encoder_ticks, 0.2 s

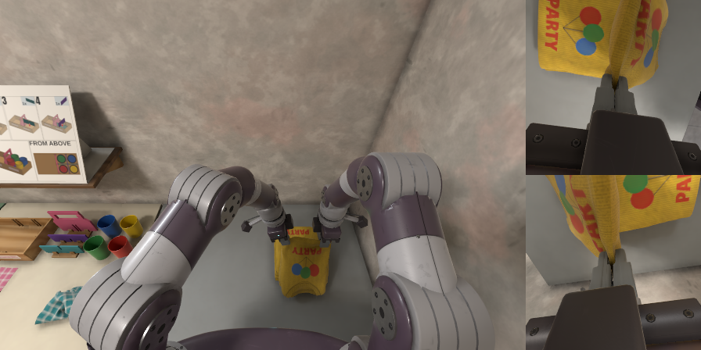R joints 0 17 38 96 -4 31 -87, 417 -199 991, -2 -3 -100, 100 0 -2, 7. L joints -28 22 42 79 31 33 -88, 422 -72 994, -1 -31 -95, -100 1 1, 6. Torso joints 794. Base. Camera 25 -1 1674, 72 0 -70, 0 -100 0
2050,2239,2477,3138,2004,2397,1062,7,1731,2303,2522,2943,2397,2420,1048,6,794,0,0,2048

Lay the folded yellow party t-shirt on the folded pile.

2050,2238,2470,3137,2004,2407,1062,4,1733,2300,2519,2939,2390,2429,1055,4,789,0,0,2048
